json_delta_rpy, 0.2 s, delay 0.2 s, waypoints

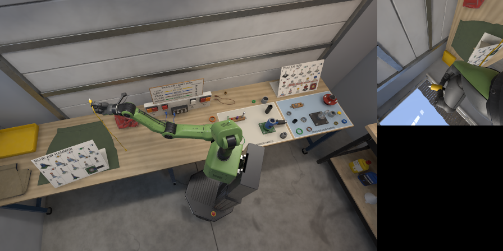R 829 -26 673, 81 33 48, 53 -10 -84, 3, tips 17 34 106, 18 57 108, 6 46 62, -10 43 56. Base. Camera 115 382 1600, 14 -44 -89, -95 -32 0

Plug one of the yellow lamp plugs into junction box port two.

{"arm": {"position": {"x": -3.3, "y": -10.5, "z": -31.3}, "rotation": {"roll": -0.2, "pitch": 4.0, "yaw": 0.0}, "grip": 0.00, "thumb": {"thumb_x": 2.0, "thumb_y": 9.2, "thumb_z": -3.7}, "index": {"index_x": 1.3, "index_y": -8.8, "index_z": -4.3}, "middle": {"middle_x": 0.0, "middle_y": -0.9, "middle_z": 0.9}, "ring": {"ring_x": 0.0, "ring_y": -0.8, "ring_z": 0.5}}}
